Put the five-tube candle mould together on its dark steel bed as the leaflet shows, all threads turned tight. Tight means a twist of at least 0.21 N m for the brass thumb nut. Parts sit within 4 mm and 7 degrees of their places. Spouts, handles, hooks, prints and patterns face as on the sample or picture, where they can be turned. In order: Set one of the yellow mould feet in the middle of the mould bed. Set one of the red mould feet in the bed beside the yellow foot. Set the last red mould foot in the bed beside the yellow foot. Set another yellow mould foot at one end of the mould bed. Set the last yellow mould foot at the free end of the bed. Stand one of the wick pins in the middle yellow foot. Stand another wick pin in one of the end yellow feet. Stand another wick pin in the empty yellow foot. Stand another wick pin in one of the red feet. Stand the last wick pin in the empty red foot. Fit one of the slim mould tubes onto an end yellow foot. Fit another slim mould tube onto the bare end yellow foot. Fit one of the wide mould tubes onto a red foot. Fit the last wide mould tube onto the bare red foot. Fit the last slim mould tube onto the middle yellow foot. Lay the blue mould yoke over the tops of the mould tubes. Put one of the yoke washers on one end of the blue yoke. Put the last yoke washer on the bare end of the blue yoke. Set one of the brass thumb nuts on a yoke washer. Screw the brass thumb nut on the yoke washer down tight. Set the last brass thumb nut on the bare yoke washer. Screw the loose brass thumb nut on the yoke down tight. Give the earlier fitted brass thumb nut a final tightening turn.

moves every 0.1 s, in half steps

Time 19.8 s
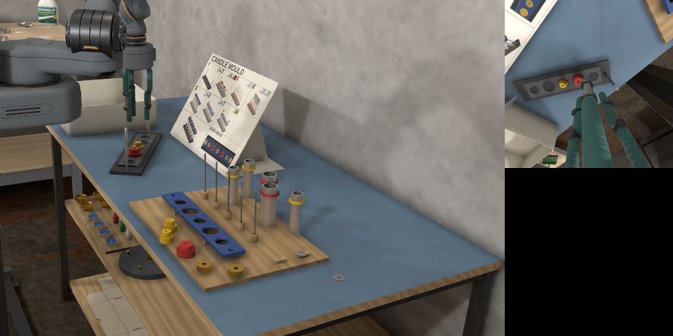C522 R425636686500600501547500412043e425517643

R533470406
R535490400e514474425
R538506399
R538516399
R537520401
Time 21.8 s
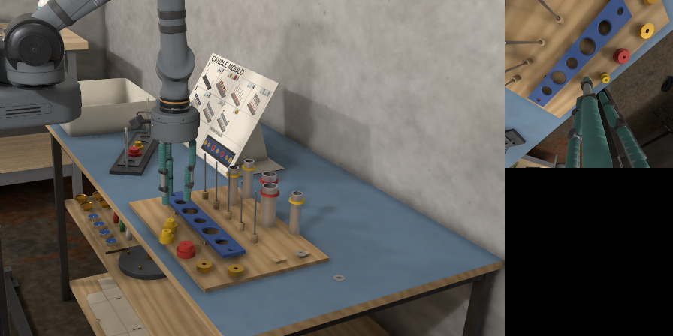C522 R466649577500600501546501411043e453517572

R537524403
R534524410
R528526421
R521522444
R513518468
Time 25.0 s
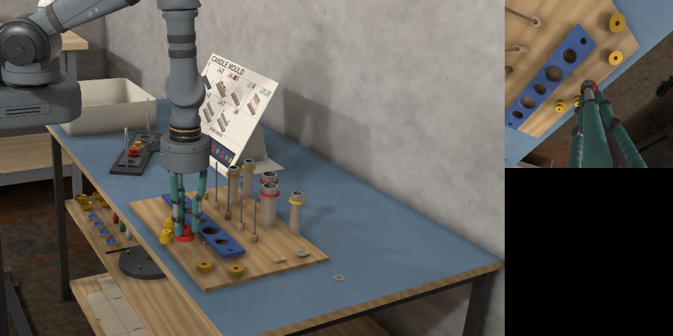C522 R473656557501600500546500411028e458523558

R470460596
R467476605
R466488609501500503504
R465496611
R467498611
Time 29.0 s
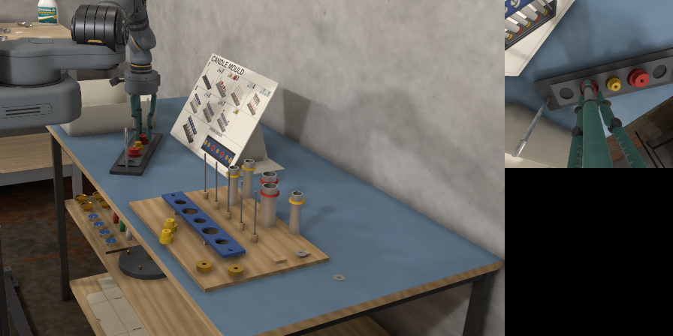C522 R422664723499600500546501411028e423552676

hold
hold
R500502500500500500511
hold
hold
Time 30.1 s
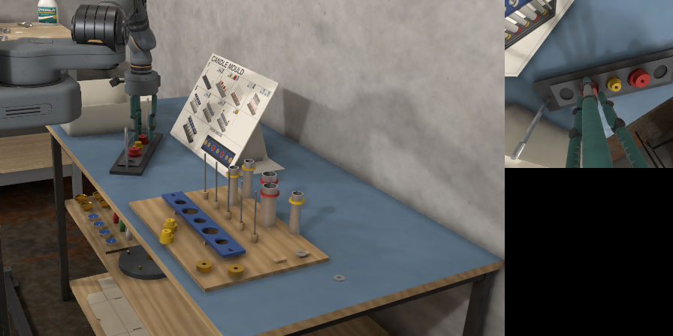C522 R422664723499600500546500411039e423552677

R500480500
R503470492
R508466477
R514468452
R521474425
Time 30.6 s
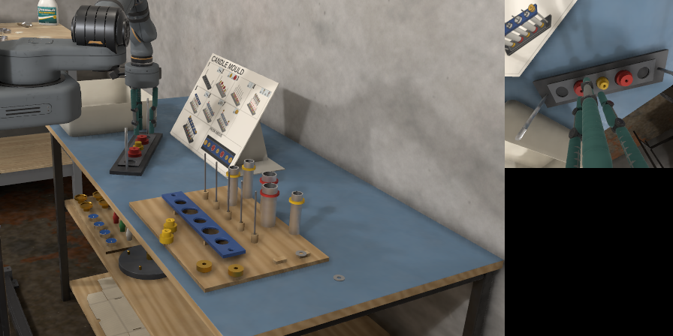C522 R424656716500600501546501411039e424545672

R526484403
R529490394e523464425
R529494394
R529498394
R529500394
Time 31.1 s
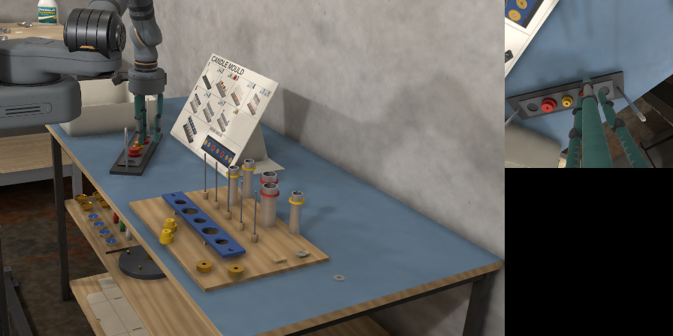C522 R432654687500600501546501411039e429534652

R529500394
R529500394
R529502394
R529502394
R529500394
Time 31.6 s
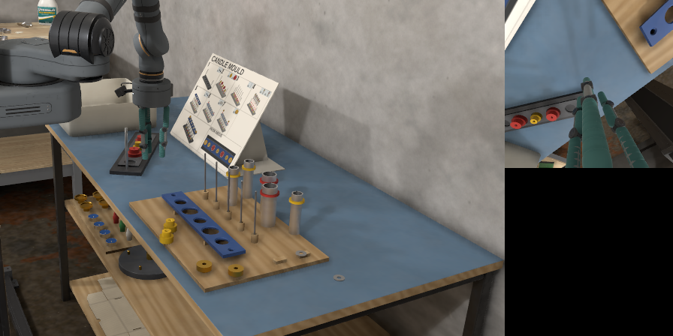C522 R440654661500600501546501411039e434527635

R529500394
R529500394498498499500e521490437
R529500394
R527500393
R529502394
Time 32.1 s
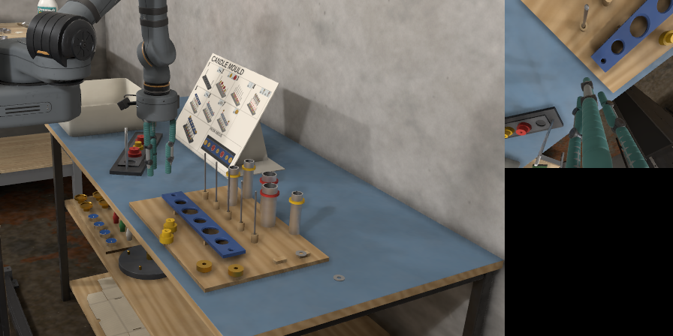C522 R448654632500600501547501412039e440523618

R530502396
R529502394
R530500392
R529502394
R530504396
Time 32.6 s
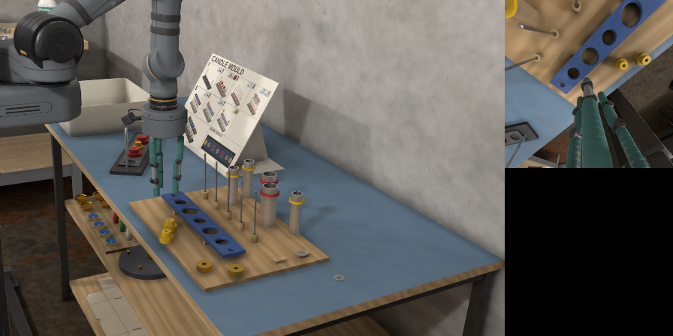C522 R456655601500600501547501412039e451521599

R530504398
R528504404
R523508425
R516512453
R512508477
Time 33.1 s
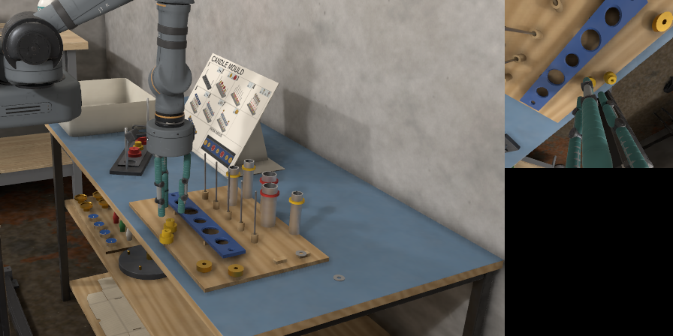C522 R462657581499600501547501412039e456524578

hold
hold
Re528496518
R500500500
R500508500498500499494
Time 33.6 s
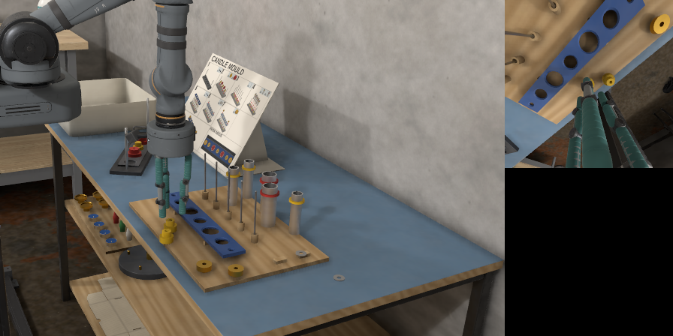C522 R462657581500600500547500412039e455524577

R500520500
R500528500
R500532500
R502526501
hold
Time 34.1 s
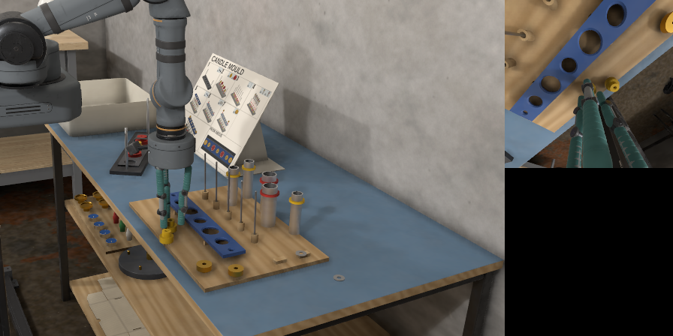C522 R463664581500600499547500412033e453531577

hold
hold
hold
R500500500502502501480
hold
hold
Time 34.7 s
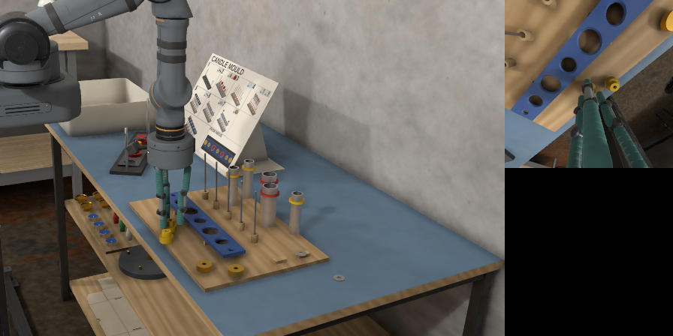C522 R462664581500600500546501411029e456531577

hold
hold
R500498500498498499500
R499490502
R493480508500500500492
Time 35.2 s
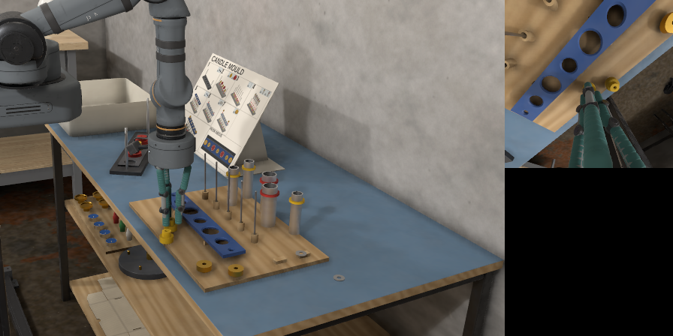C522 R463664581500600500547500412018e453531577

R486468529
R480460554
R470454577
R460452588
R459454592
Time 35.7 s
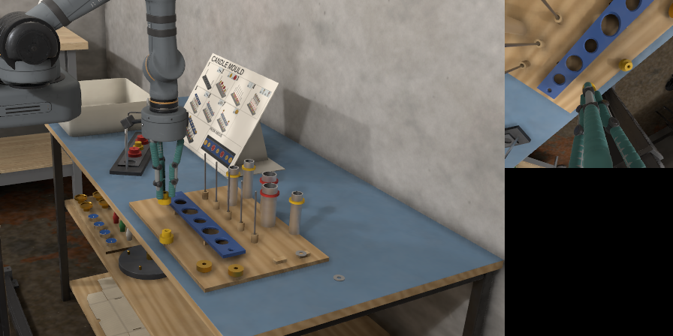C522 R456652596500600500547500412018e446520589

R461456592
R460454594e468456565
R460454596
R462456597
R460456594
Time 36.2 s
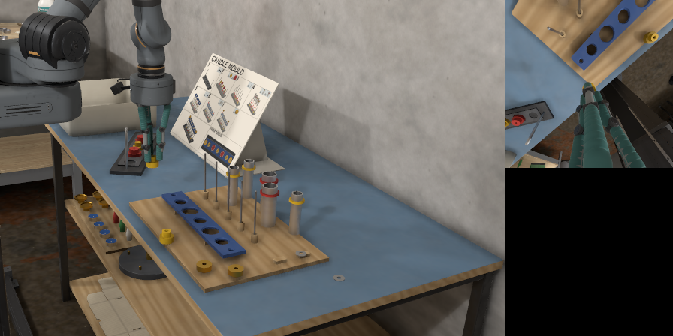C522 R445639622500600499547499412018e435510605

R460454594
R462454595
R462456595
R462456595502500501500
R462460597
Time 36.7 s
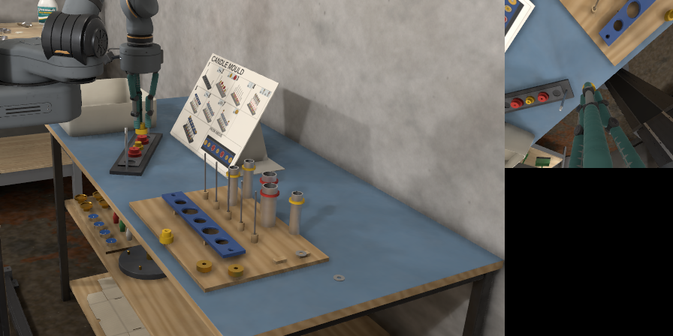C522 R435627648500600499547499412018e427505614

R461470599
R462492597
R465514594502500501500
R469544580e488548568
R474570565
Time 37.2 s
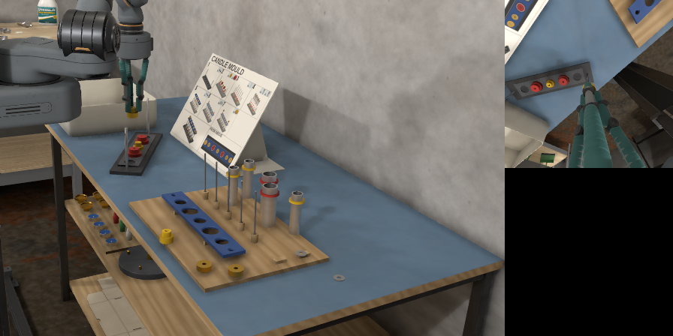C522 R424627673500600499547499412018e423511631

R480590546
R489602534
R494602519
R497592508
R499568502
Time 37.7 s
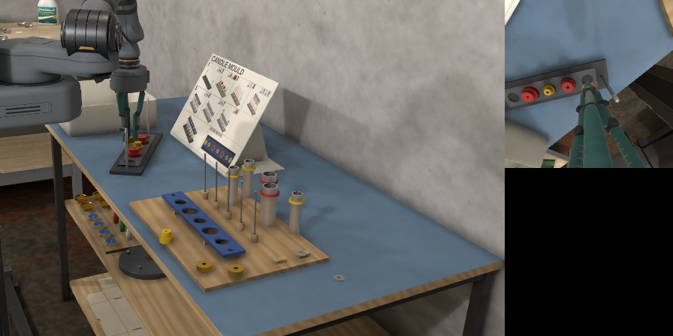C522 R421653681500600499547499412018e422530647

R502544501
R502520501
hold
R501500498
hold
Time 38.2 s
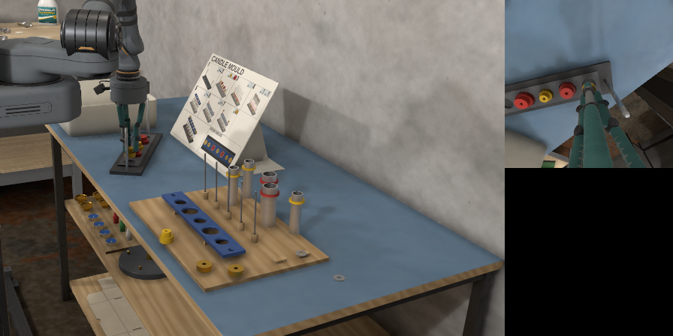C522 R421659681500600500547500412018e422534649

R501502498
R501510498
R501516498499500502500
R501518498
R501518498
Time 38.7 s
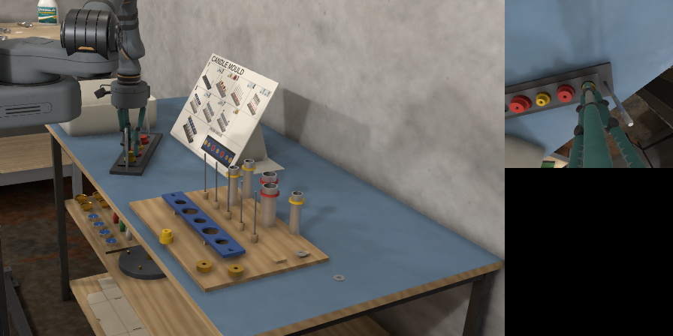C522 R421662680499600500547500412018e422537650

R500516500
R499512502
hold
hold
R500502500500500500515
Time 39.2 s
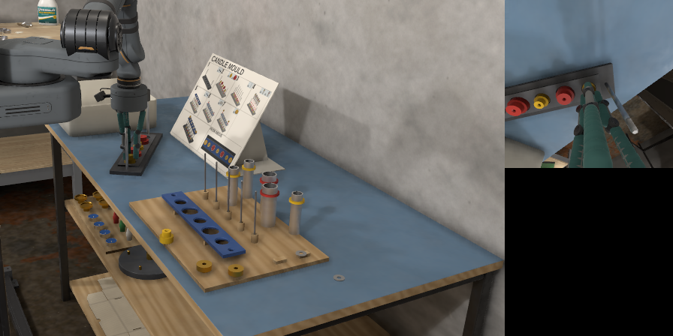C522 R421664680499600500547500412018e422538650

hold
hold
hold
hold
hold
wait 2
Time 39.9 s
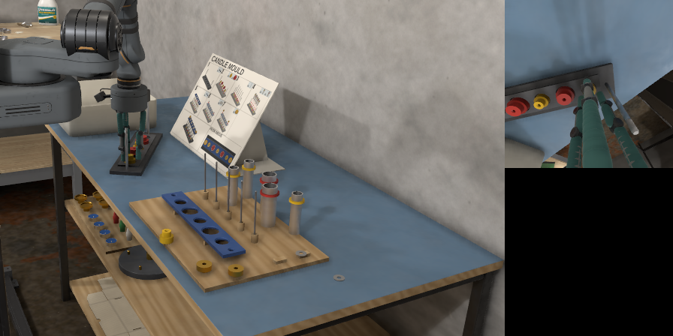C522 R421664680499600500547500412033e422539651

R500496500
R500486500
R501472498
R501446498
R501422498e499444464
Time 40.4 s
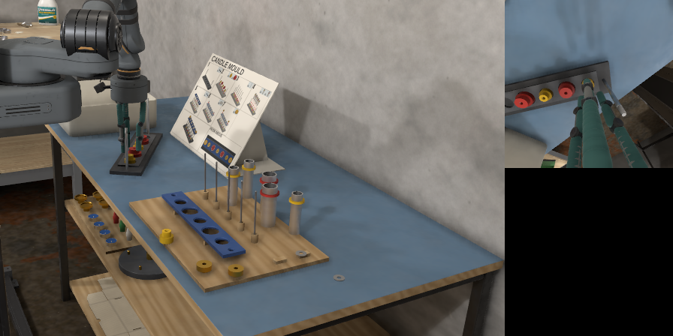C522 R421655680499600500547501412033e422533648

R501404498
R503398492
R509406478
R516422457
R522454434
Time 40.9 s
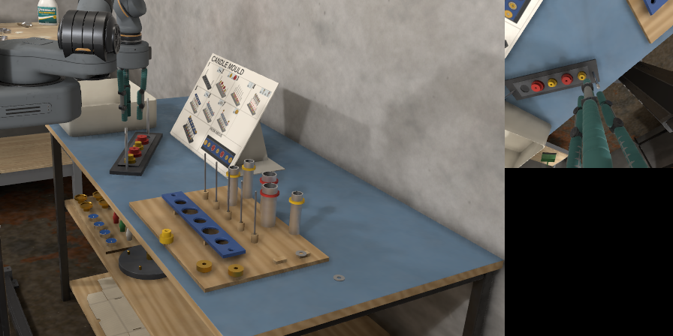C522 R423633676499600501547501412033e423515634

R528484415
R534508404
R537520401
R535524400
R535524400498500499500
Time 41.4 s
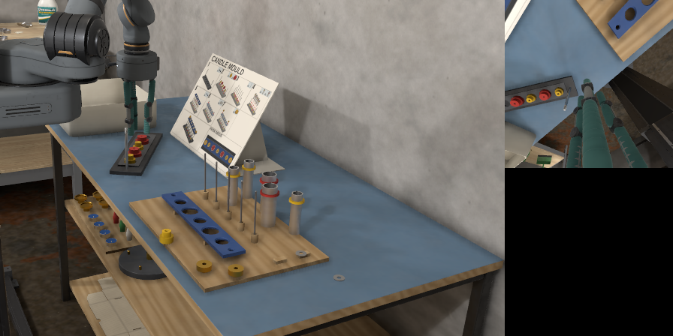C522 R433635648499600501547501412033e427510619

R535524400
R535524400
R535524400
R535524400e528510453
R535524400e532514449
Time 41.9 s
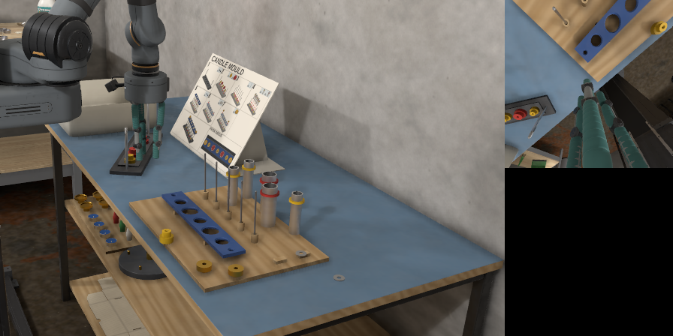C522 R443641621499600501547501412033e434510606

R533524399e530518442
R535524400e526520433
R535524400
R536524398
R538524399
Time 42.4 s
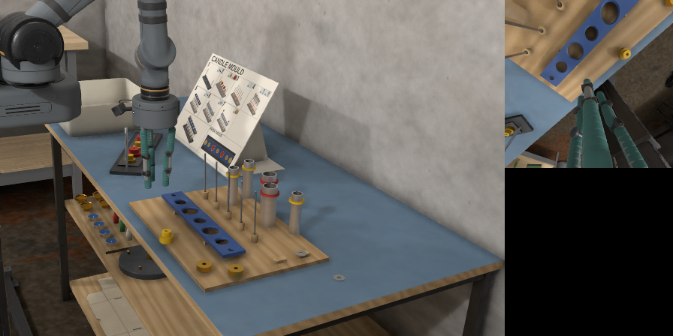C522 R451647596499600500547501412033e442515588

R538524399
R535524400
R530528409501500498500
R528528423
R521524448
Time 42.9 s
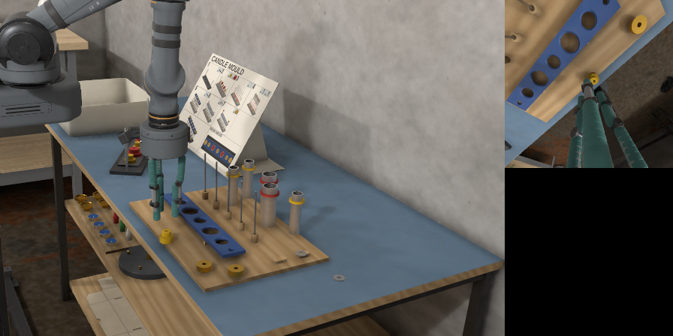C522 R461655570500600501546501411033e455521569

R514518471
R508510488
hold
hold
hold
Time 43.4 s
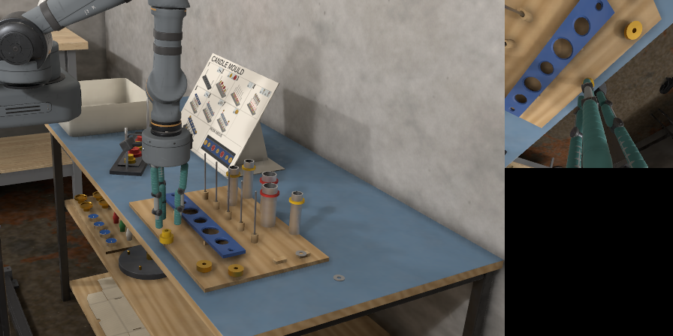C522 R462657567500600500547500411033e455524565

hold
hold
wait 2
R500506500
R500514500e509514503
R500524500e521522507
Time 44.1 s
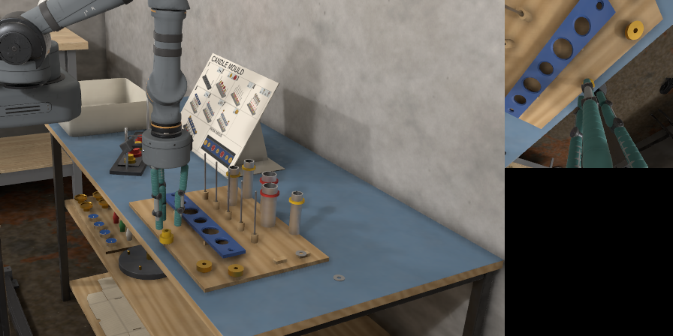C522 R462658567500600500547500412033e455526565

R502528501e529528508
R502526501e527524507
R500518500e520518504
Re509508503
R500502500
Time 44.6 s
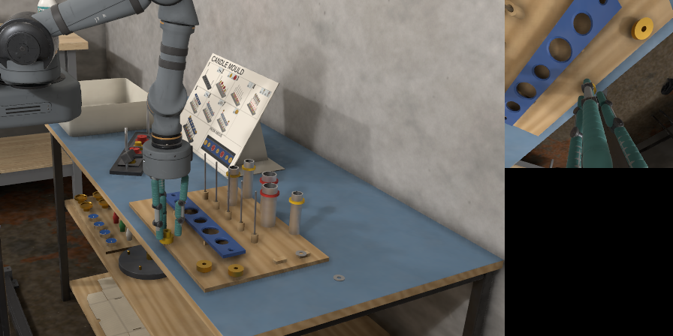C522 R462664567500600500547500412033e461531566

hold
hold
R500500500500500500480
hold
hold
hold
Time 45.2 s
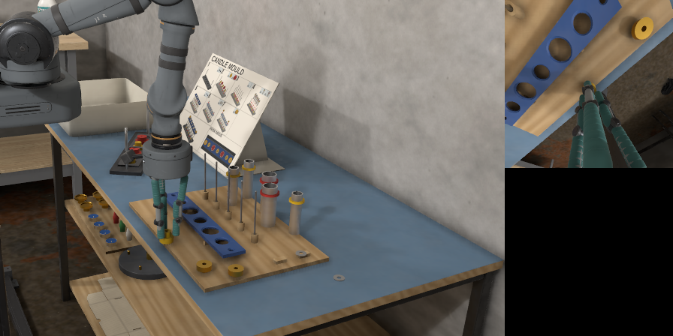C522 R462664567500600500547500411020e461531566

Re517498506
R500498500
R501488503
R497474508500500500492
R491464533
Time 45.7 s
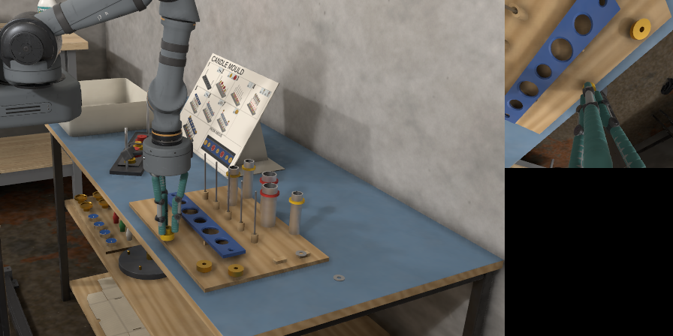C522 R462661568500600500546500411018e461528567

R486460561
R482466587
R477476600
R475486606e470486597
R475492606e467492592
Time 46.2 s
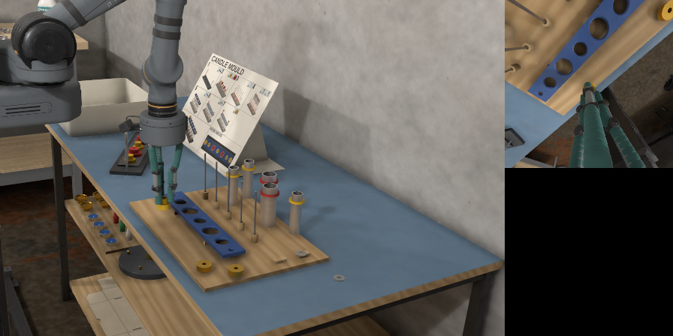C522 R457653591501600500547499412018e455520589

R475494606
R477496608
R477498608
R477498606
R477498606
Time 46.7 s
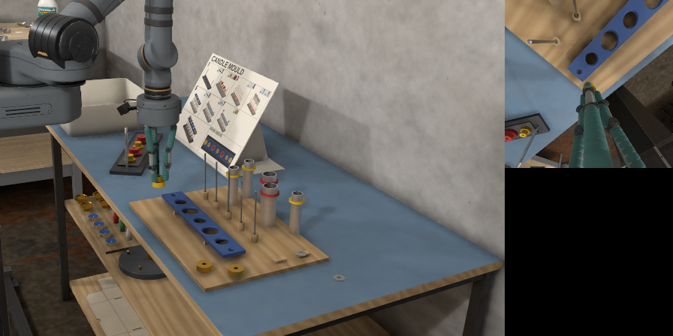C522 R450652620500600500546500411018e446520614

R477496608
R477496608
R477496608500500500500
R477498608
R477498608
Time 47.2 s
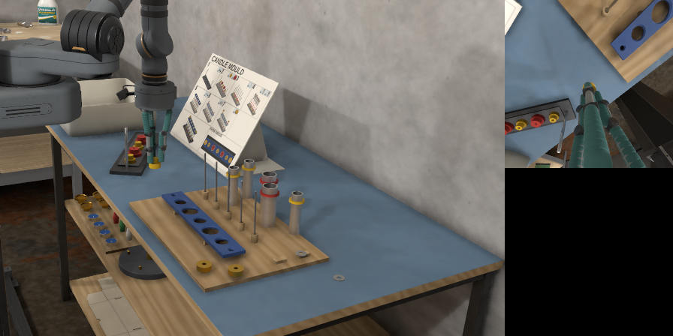C522 R443652649500600499546500411018e441519639

R475498608
R475498608e465522518
R475498606e464530501
R472494602
R475496608
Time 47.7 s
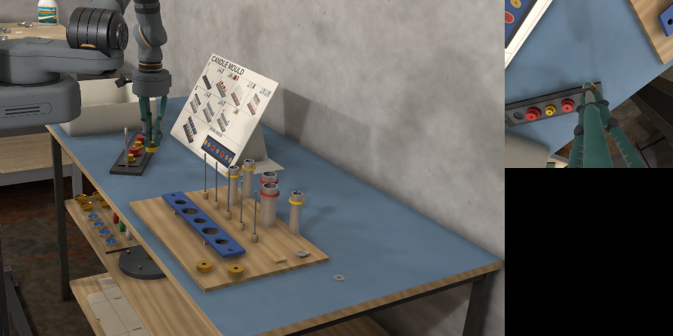C522 R436651677500600499547499412018e433524652

R477498613
R477498608
R475498606
R477498606
R477502608
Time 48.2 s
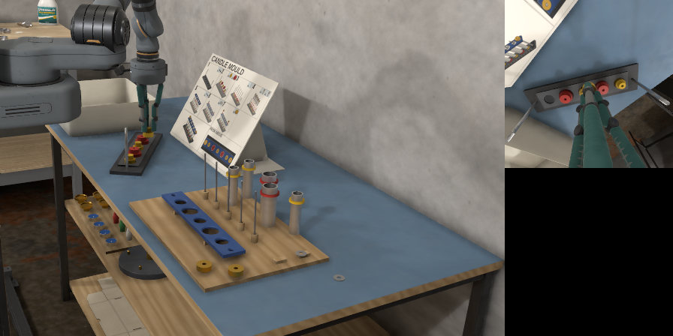C522 R430650707500600499547499412018e427532669

R477506608
R475512606
R479520596
R484530581
R491532552
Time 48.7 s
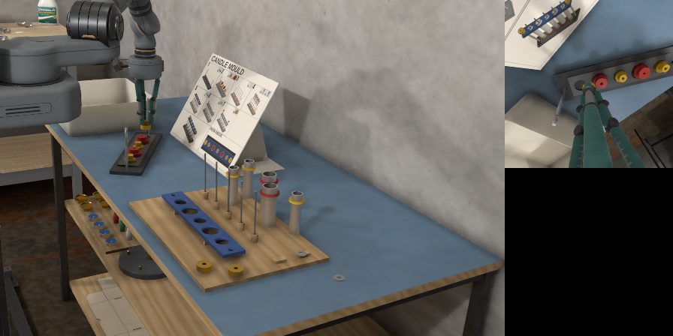C522 R424655733499600499547499412018e421546686

R496528526
R499514508
R502504501
hold
hold
